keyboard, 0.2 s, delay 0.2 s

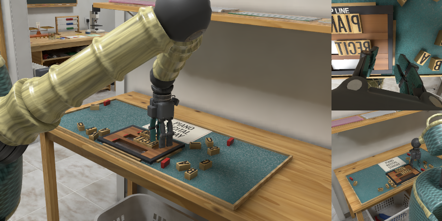R 3 523 1159, 1 100 0, 53 -1 -85, 52. Camera 601, 1 34 94, 100 -4 0

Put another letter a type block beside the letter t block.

> d15 f1 s17 e17
